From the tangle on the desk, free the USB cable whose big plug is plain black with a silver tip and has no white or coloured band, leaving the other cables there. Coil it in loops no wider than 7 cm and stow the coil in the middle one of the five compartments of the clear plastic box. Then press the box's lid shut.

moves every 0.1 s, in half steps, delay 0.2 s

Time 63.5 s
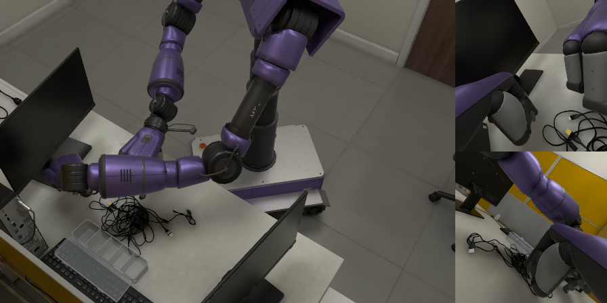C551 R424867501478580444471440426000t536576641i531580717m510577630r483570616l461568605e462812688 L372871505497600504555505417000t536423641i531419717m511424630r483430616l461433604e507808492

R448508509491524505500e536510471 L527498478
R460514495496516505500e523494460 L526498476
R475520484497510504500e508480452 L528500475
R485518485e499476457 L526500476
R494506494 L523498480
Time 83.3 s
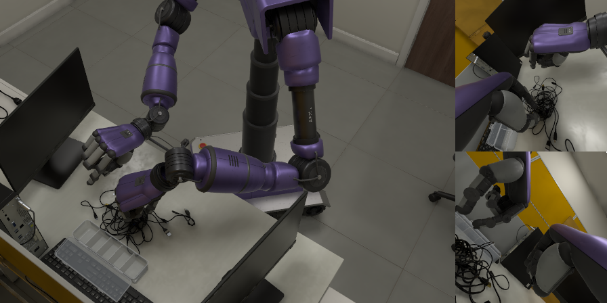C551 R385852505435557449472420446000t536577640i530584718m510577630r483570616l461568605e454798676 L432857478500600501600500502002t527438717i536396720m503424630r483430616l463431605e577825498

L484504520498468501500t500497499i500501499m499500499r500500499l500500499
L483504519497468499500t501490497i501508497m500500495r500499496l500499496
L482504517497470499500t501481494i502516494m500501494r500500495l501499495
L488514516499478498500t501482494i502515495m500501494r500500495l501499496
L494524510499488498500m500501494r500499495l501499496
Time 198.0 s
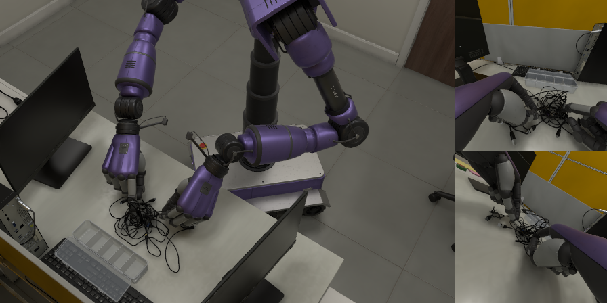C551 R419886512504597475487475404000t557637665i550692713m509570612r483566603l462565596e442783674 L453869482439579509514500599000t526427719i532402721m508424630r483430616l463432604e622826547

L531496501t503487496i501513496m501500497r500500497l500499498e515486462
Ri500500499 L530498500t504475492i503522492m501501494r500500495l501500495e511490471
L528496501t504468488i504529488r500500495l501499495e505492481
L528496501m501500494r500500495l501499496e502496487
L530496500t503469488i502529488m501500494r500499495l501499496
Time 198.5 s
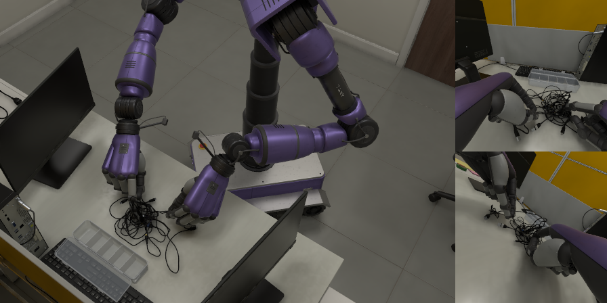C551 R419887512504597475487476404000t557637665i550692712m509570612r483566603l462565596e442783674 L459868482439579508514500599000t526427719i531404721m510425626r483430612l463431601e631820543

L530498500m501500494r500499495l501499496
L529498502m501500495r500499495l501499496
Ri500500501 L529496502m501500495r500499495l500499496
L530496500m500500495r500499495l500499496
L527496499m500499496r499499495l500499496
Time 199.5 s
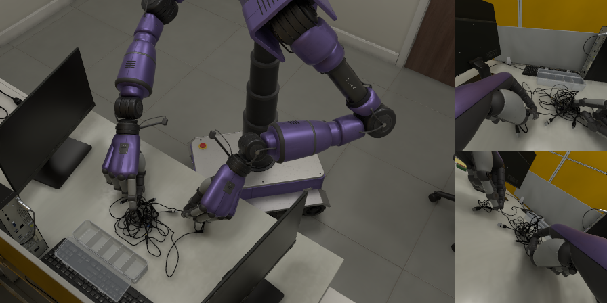C551 R419886512504597475487476404000t557637665i550692712m509570612r483566603l462565596e442783674 L473866481439579509514500599000t526426718i531405721m511422611r482427599l462427589e642811547

hold
hold
hold
Ri500499500
hold
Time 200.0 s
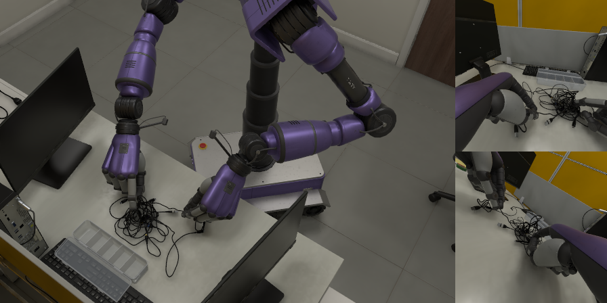C551 R419886512504597475487476404000t557637665i550692712m509570612r483566603l462565596e442783674 L473867481439579509514500599000t526426718i531405721m511421610r482425598l461426589e642811547

Ri501500500 L504498500
L513496499499500503500e493504483
L525492500500500504500e506494490
Ri500500501 L531490499501500506500
L533490498501500506500
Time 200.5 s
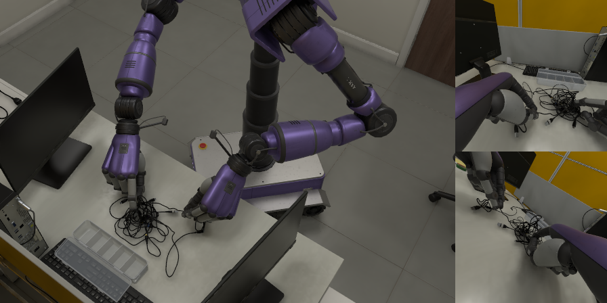C551 R419887512504597475487476404000t557637665i551692712m509570612r483566603l462565596e442783674 L474866481438578509514500599000t526426718i531405721m511421610r482425598l461426589e645809547

L531492499501500506500e516482487
Ri499499500 L533492498501500506500e518480483
L534492499501500506500e518478479
L534492499501500506500e515480482
L531492499498500505500e511486491
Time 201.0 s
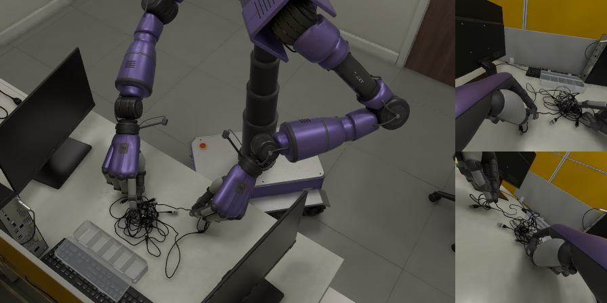C551 R419887512504597475487476404000t557637665i551692713m509570612r483566603l462565596e442783674 L482863481434575510514500599000t526426718i531405721m511421610r482425598l461426589e655799547

L531492499500500504500e508490498
L533492498501500506500e508492502
L533490498501500506500e508490502
L534492499501500506500e506490503
L531490499501498506500e505492504
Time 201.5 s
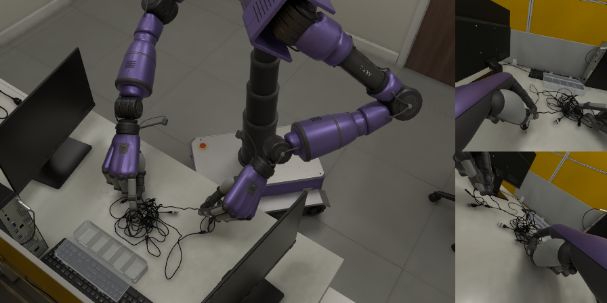C551 R419887512504597475487476404000t557637665i550692713m509570612r483566603l462565596e442783674 L490861480430571510515500599000t526426718i531405721m511421610r482425598l461426589e662790550

L531492499501498506500
L528492501501500506500
Ri499500499 L519496501
L509498500
hold
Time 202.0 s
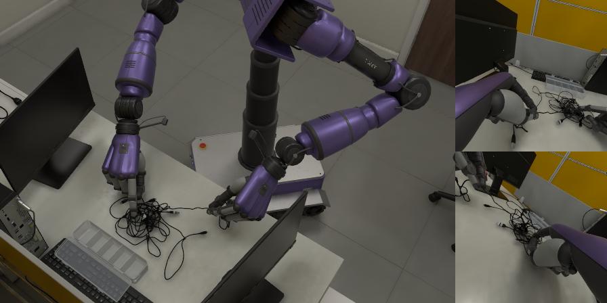C551 R419886512504597475487476404000t557637665i550692712m509570612r483566603l462565596e442783674 L497858480426567511515500599000t526426718i531405721m511421610r482425598l461426589e667783555

hold
hold
Ri500500501
hold
hold
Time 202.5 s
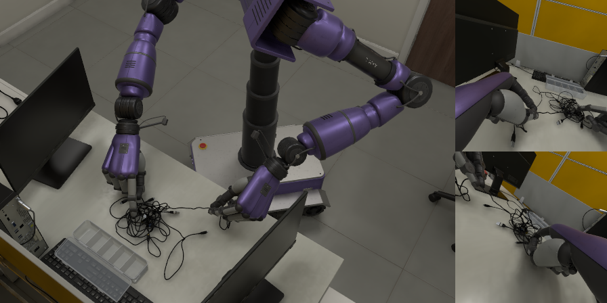C551 R419886512504597475487476404000t557637665i550692712m509570612r483566603l462565596e442783674 L497859480427567511514500599000t526426718i531405721m511421610r482425598l461426589e667783555

hold
L516496505500498504500
L529494507500496509500
L537494509501494513500
L535496510501494513500
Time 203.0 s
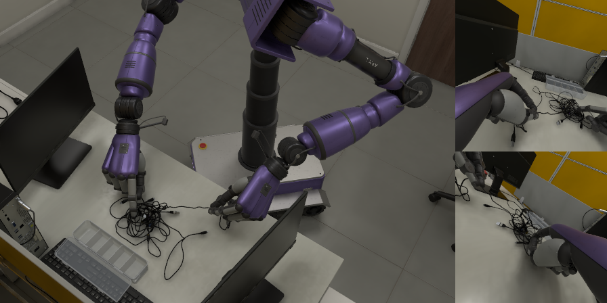C551 R419887512504597475487476404000t557637665i550692712m509570612r483566603l462565596e442783674 L499858480426566510513500599000t526426718i531405721m511421610r482425598l461426589e668782559

L534498508501494513500
L534496508501494513500
L534494508501494511500
L534494508501494511500
L534496508501494511500
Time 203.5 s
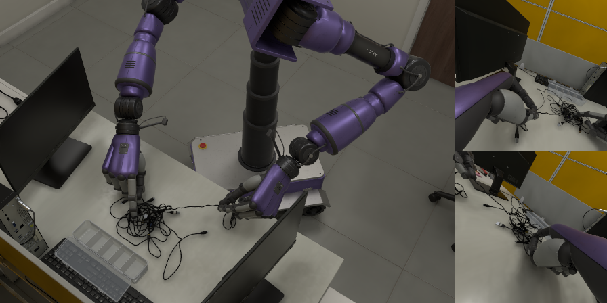C551 R419886512504597475487476404000t557637665i551692712m509570612r483566603l462565596e442783674 L508856482417556506508501600000t526426718i531405721m511421610r482425598l461426589e668779576

L534496508502494512500
L533494509501494513500
L533494509500494512500
Ri499499500 L532496507501494511500
L529494507501496511500
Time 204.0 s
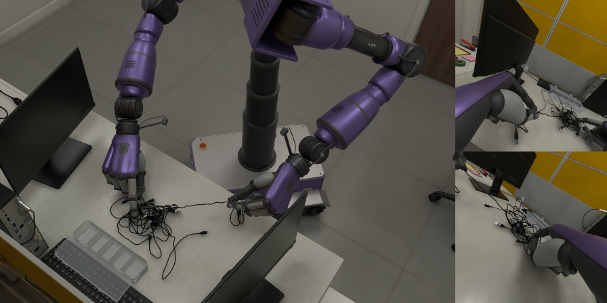C551 R419886512504597475488476404000t557637665i551692712m509570612r483566603l462565596e442783674 L515854484412547502503501600000t526426718i531405721m511421610r482425598l461426589e667776590

L518498504501498506500
L508500502
hold
hold
hold
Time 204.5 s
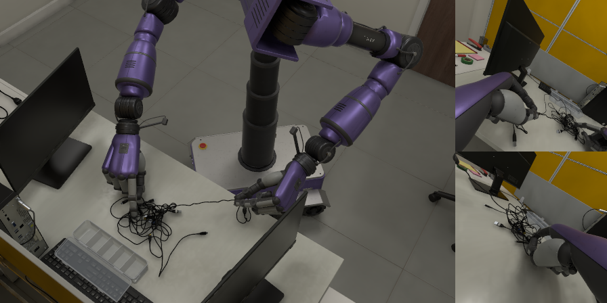C551 R419887512504597475487476404000t557637665i551692712m509570612r483566603l462565596e442783674 L519853485409542500500500600000t526426718i531405721m511421610r482425598l461426589e666775595

Ri498500500
hold
hold
hold
hold
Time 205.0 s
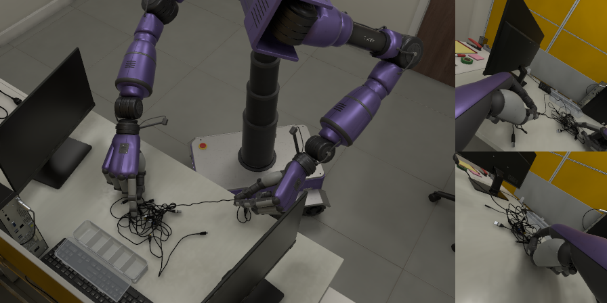C551 R419887512504597475487476404000t557637665i550692712m509570612r483566603l462565596e442783674 L519853485410543500500500600000t526426718i531405721m511421610r482425598l461426589e667775594

hold
Ri500500501
hold
hold
hold
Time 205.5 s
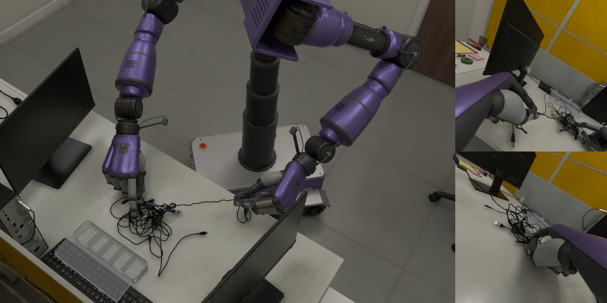C551 R419886512504597475487476404000t557637665i550693713m509570612r483566603l462565596e442783674 L519853485410543500500500600000t526426718i531405721m511421610r482425598l461426589e667774594

L505500502501502502500
Ri500499499 L507500505502506503500
L511500508502506503500
L512496505499506503500e505504476
L510492501499506503500e499512489
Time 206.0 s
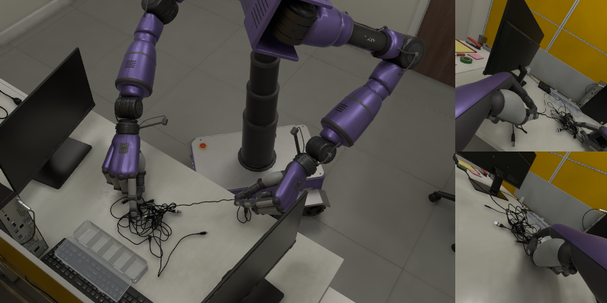C551 R419887512504597475487476404000t557637665i551692712m509570612r483566603l462565596e442783674 L520853486409541503503499600000t526426718i531405721m511421610r482425598l461426589e668772591

Ri499500500 L508494502500506504500e492518498
L509502509502508503500e490518499
L518504515504514503500e500508484
Ri499500501 L525502520506520506500e508502473
L531500522505524509500e513498465
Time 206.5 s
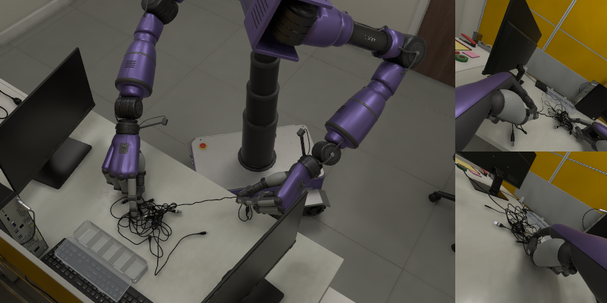C551 R419886512504597475487476404000t557637665i550692712m509570612r483566603l462565596e442783674 L522853488408538511511499599000t526426718i531405721m511421610r482425598l461426589e667773594

Ri499500501 L532500524505526509500e512500456
L532500524505526509500
L529498523505526509500
L529498523503526510500e514502435
L527498524503528510500e512504436
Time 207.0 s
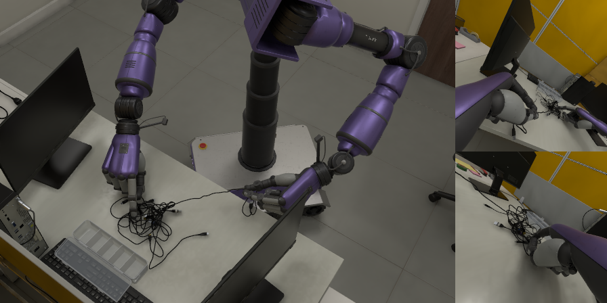C551 R419886512504597475487476404000t557637665i550693713m509570612r483566603l462565596e442783674 L530852496410530532533496594000t526426718i531405721m511421610r482425598l461426589e669772588

L527498524506528510500
L527498524506528510500
Ri500499500 L527498524505528509500
L527498524505528509500
Ri500499499 L527498524505528509500
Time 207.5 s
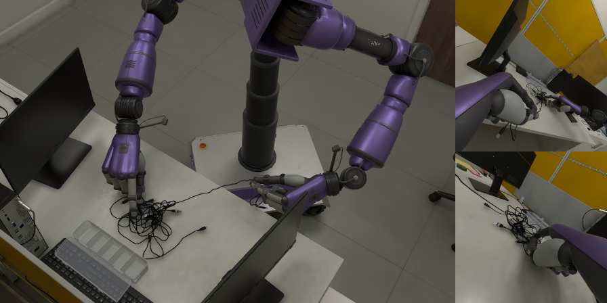C551 R419887512504597475487476404000t557637665i550692713m509570612r483566603l462565596e442783674 L537851504418521554554496584000t526426718i531405721m511421610r482425598l461426589e672773576

L524498523505528509500
L524498523504528511500
L524498523504528511500e494516432
Ri499500500 L522498522505524509500
L517496518504522507500
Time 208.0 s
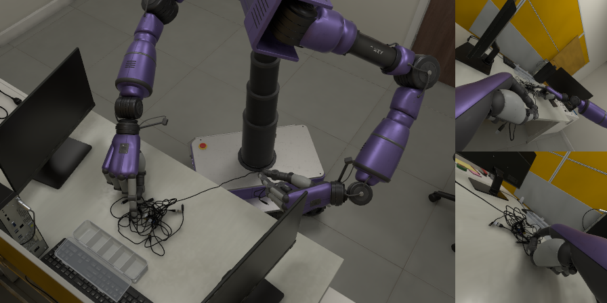C551 R419887512504597475487476404000t557637665i551692712m509570612r483566603l462565596e442783674 L545851512432512572572499569000t526426718i531405721m511421610r482425598l461426589e672775561

Ri499501501 L511496512
L506498503
hold
Ri498500500
L502500499500502500500
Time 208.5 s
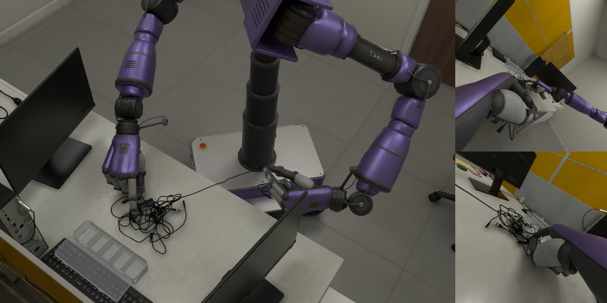C551 R419886512504597475488476404000t557637665i551693712m509570612r483566603l462565596e442783674 L547850515438509578578500562000t526426718i531405721m511421610r482425598l461426589e671775556

hold
hold
Ri499499500
hold
hold
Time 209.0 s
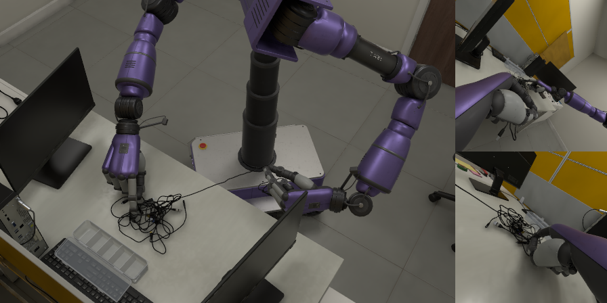C551 R419886512504597475488476404000t557637665i550692712m509570612r483566603l462565596e442783674 L547850515439509579579500561000t526426718i531405721m511421610r482425598l461426589e671775555

hold
L505498502
Ri499500500 L512498505500502500500
L518500508500504500500
L522500511501506502500
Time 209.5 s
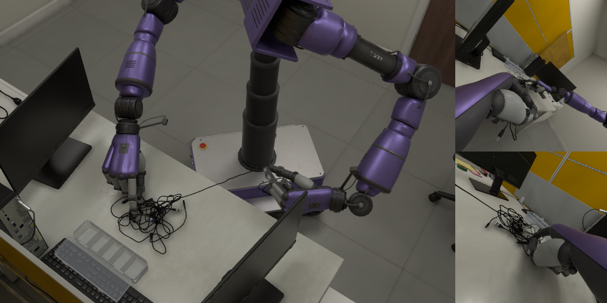C551 R419886512504597475488476404000t557637665i550692712m509570612r483566603l462565596e442783674 L548850515439509579579499561000t526426718i531405721m511421610r482425598l461426589e672774555

L524500510501506502500
L524500510500506500500
L524498510500506500500
L521500509500506500500e500500491
L520500507500506500500e499502489
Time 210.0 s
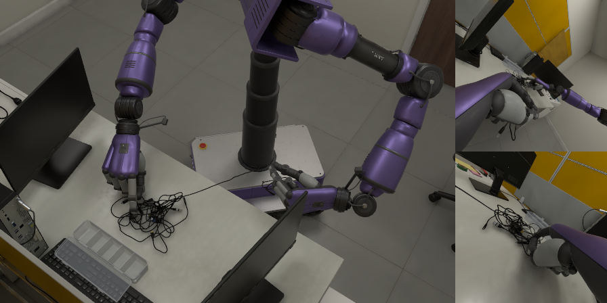C551 R419886512504597475488476404000t557637665i550692712m509570612r483566603l462565596e442783674 L553850518442509581581500558000t526426718i531405721m511421610r482425598l461426589e673772553

L513500507e498502488
Ri499501500 Le498502488
L503500501501502502500
hold
hold
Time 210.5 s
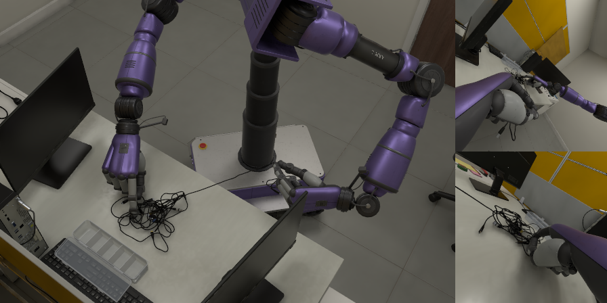C551 R419886512504597475488476404000t557637665i550693712m509570612r483566603l462565596e442783674 L556850519444509583583500556000t526426718i531405721m511421610r482425598l461426589e673772554

L503498501
hold
Ri499499501
hold
hold
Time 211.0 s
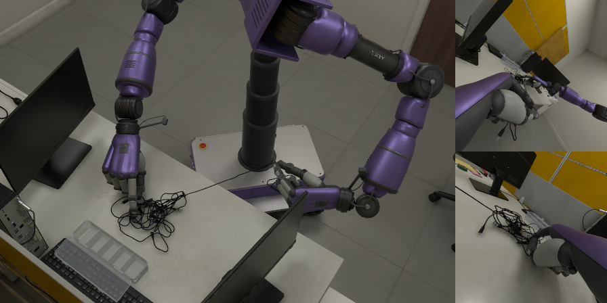C551 R419886512504597475488475404000t557637665i550693712m509570612r483566603l462565596e442783674 L556850519445508583583500556000t526426718i531405721m511421610r482425598l461426589e673772553

hold
hold
Ri499500499
hold
hold
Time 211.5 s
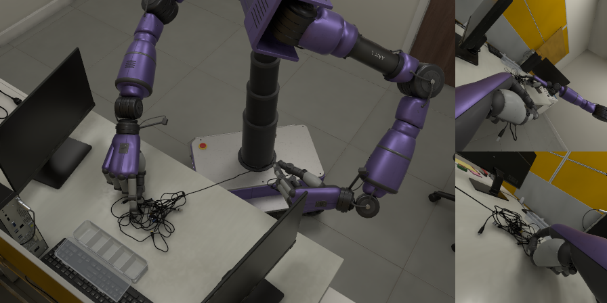C551 R419886512504597475488475404000t557637665i550692713m509570612r483566603l462565596e442783674 L556850519445508583583500555000t526426718i531405721m511421610r482425598l461426589e673772553

hold
hold
hold
hold
hold
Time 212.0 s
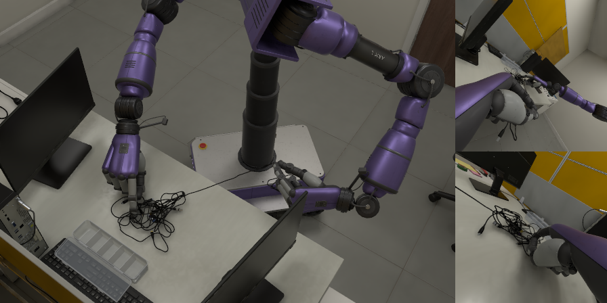C551 R419886512504597475488476404000t557637665i550692712m509570612r483566603l462565596e442783674 L556850519445508583583500555000t526426718i531405721m511421610r482425598l461426589e673772553

hold
hold
Ri500500501
hold
hold
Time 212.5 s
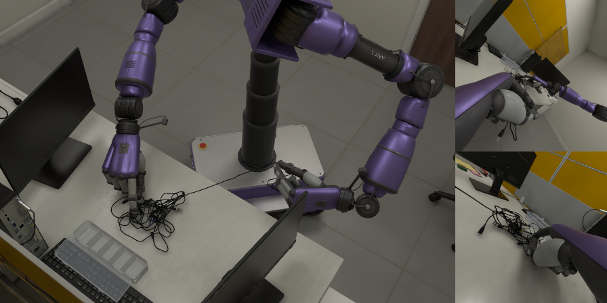C551 R419886512504597475488476404000t557637665i550692712m509570612r483566603l462565596e442783674 L556850519445508583583500555000t526426718i531405721m511421610r482425598l461426589e673772553

Ri499500500
hold
hold
hold
Ri499500499
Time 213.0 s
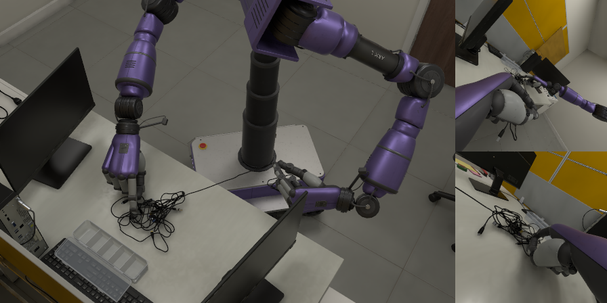C551 R419886512504597475488475404000t557637665i551692713m509570612r483566603l462565596e442783674 L556850519445508583583500555000t526426718i531405721m511421610r482425598l461426589e673772553

hold
L509500504500502500500
L518500508500504500500
Ri498500500 L524500510500504500500
L524500510500506500500e499502498
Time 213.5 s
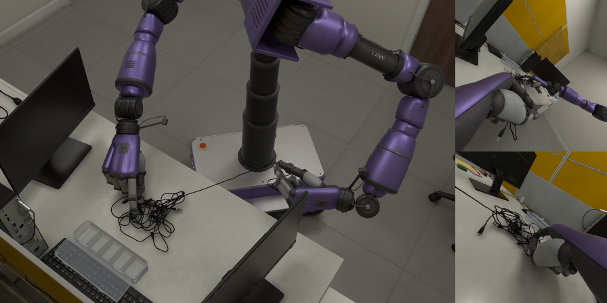C551 R419887512504597475488476404000t557637665i551692712m509570612r483566603l462565596e442783674 L558850520446509584584500554000t526426718i531405721m511421610r482425598l461426589e673772553

L524500510e498506501
L522498511501506502500e499504498
Ri499500501 L522500511501506502500e499502494
L521500509501506502500e497504495
L515500506
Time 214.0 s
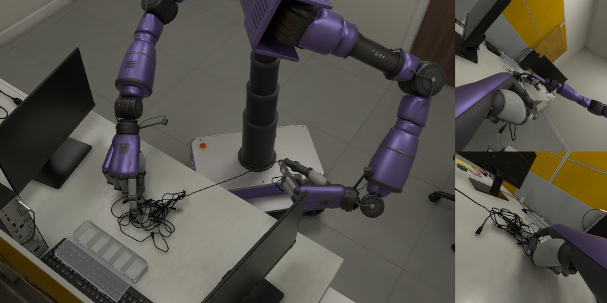C551 R419886512504597475488476404000t557637665i550692712m509570612r483566603l462565596e442783674 L564850523449509586586500551000t526426718i531405721m511421610r482425598l461426589e673771555

L505500502500504500500
hold
hold
hold
Ri499501500
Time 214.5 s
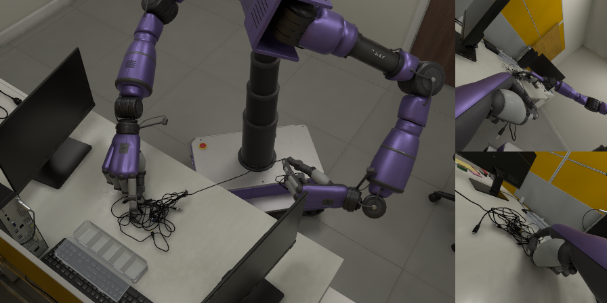C551 R419886512504597475488475404000t557637665i550692713m509570612r483566603l462565596e442783674 L565850524451509587587500549000t526426718i531405721m511421610r482425598l461426589e673772554

hold
hold
Ri499500499
hold
Ri499500499
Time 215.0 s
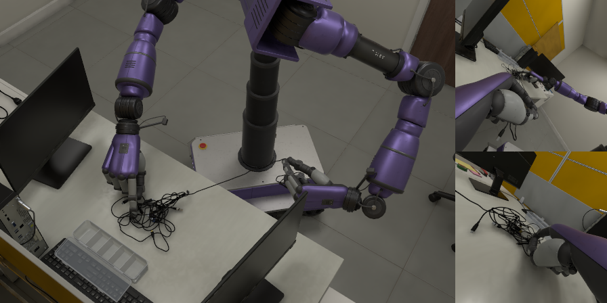C551 R419886512504597475488475404000t557637665i550693713m509570612r483566603l462565596e442783674 L565850524451509587587500549000t526426718i531405721m511421610r482425598l461426589e673772554

Ri499500500
hold
L505500502
L514500504500502500500
L524500510501506502500e499502498
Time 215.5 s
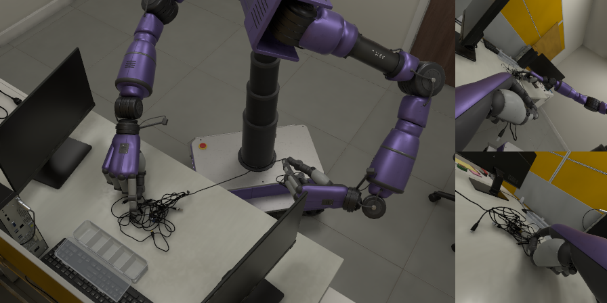C551 R419886512504597475488476404000t557637665i550693712m509570612r483566603l462565596e442783674 L565850524451509587587500549000t526426718i531405721m511421610r482425598l461426589e673772554

L529502511501506502500e497504499
L529504511501506502500e498502497
L530502508501508502500e500500491
Ri500499501 L528502509501510502500e499502489
L528502509500508500500e499500489
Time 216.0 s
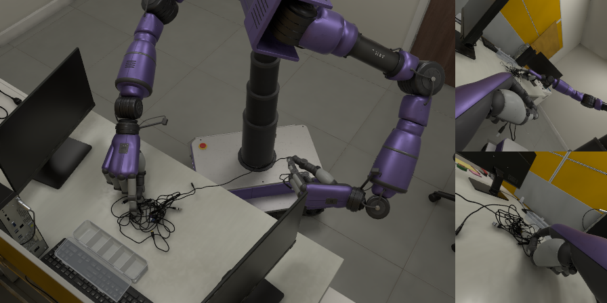C551 R419886512504597475487476404000t557637665i550693712m509570612r483566603l462565596e442783674 L572851526454508588589500546000t526426718i531405720m511421610r482425598l461426589e673772555

L528502509500508500500e499500489
L531502510501508502500e500500488
L528502509503508501500e499502487
L525502509503508501500e499502489
L523502508501508502500e498502488
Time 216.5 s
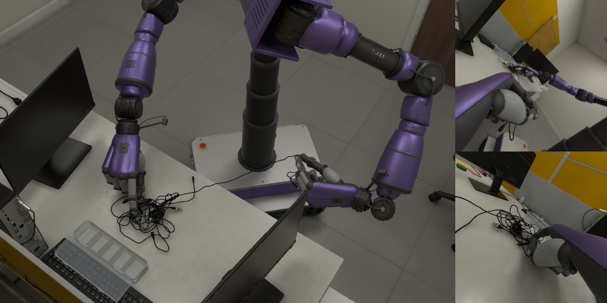C551 R419887512504597475487476404000t557637665i550692713m509570612r483566603l462565596e442783674 L580851529460507591592500540000t526426718i531405720m511421610r482425598l461426589e673772554

L517502506
L508500502500504500500
Ri500500499
hold
hold
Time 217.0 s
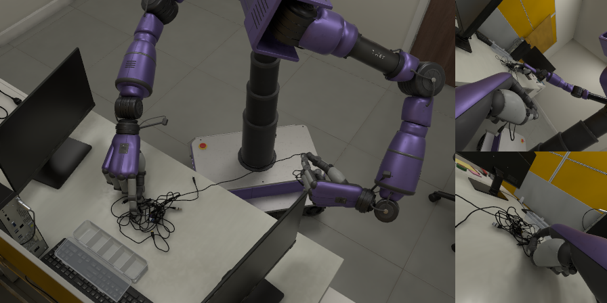C551 R419886512504597475487476404000t557637665i550692713m509570612r483566603l462565596e442783674 L584851531463507593593500537000t526426718i531405720m511421610r482425598l461426589e673772553

hold
L503502501
hold
Ri500500501 L502502499
hold
